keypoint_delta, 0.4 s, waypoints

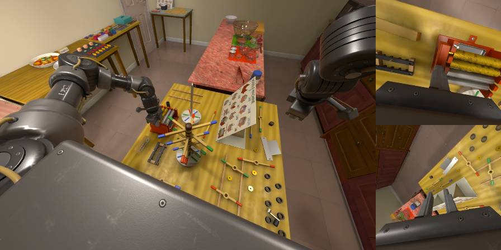R 392 338 305, 42 86 28, -60 49 -63, 26. L -197 656 482, 0 100 0, 32 0 95, 0. Base. Head 22 54. Camera 757, 0 81 59, 100 0 0

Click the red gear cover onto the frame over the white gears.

R500500502499500499499500499 L499480501501500499501500499 B500500500 E500500
